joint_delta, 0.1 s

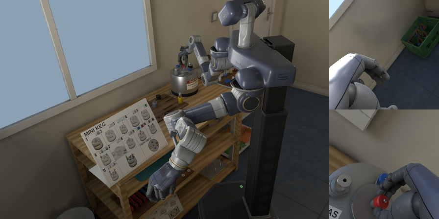R joints 83 50 -6 75 20 -91 -20, 247 -733 216, 0 0 -100, 62 -79 0, 16, tips 15 31 124, 24 61 125, 6 62 125, -10 40 59, -21 40 54. L joints 3 73 69 97 -39 -99 -64, 445 501 258, 0 0 -100, -95 -33 0, 45, tips 15 -17 124, 24 -76 126, 7 -77 125, -10 -40 66, -21 -40 60. Torso joints 601. Base. Camera 406 1125 979, 1 -85 -52, -100 4 -8

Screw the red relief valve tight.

R442478488545303497782485t502516495i499491497m500491496r500501498l500501498 L500500500500500500500499t500500500i500500500r500500499l500500500 B500500500
